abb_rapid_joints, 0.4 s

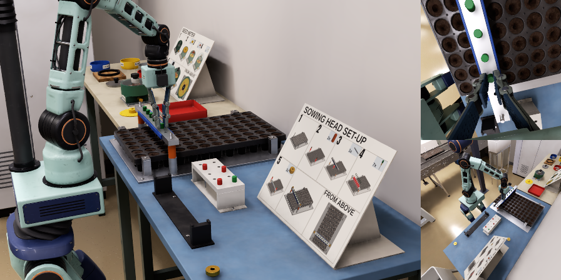R joints -20 9 15 115 -3 56 -54, 361 225 1027, 0 0 -100, 100 1 0, 13. Torso joints 349. Base. Camera -147 -1669 1656, 31 89 -34, 94 -35 -4
MoveAbsJ [-20.5,9.2,15.1,115.1,-3.0,55.9,-53.5], vmax, fine, tool0;
g_MoveTo 12.7;
Set_torso [349.2];
Set_base [0.0,0.0,0.0];

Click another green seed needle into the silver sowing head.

MoveAbsJ [-20.5,9.1,15.1,114.9,-2.9,56.2,-53.6], vmax, fine, tool0;
g_MoveTo 26.9;
Set_base [-0.1,-0.1,0.0];
